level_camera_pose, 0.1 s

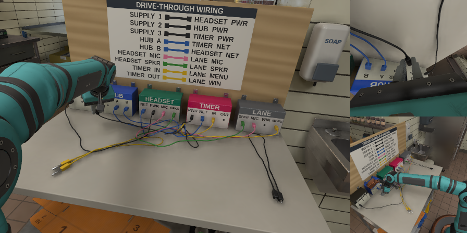R -293 415 823, -27 87 42, -84 1 -55, 16. Base. Camera 490, 3 46 89, 100 -6 0
R427604456473587542416501445016 B500500500

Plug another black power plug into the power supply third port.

R426604456474587543415501447000
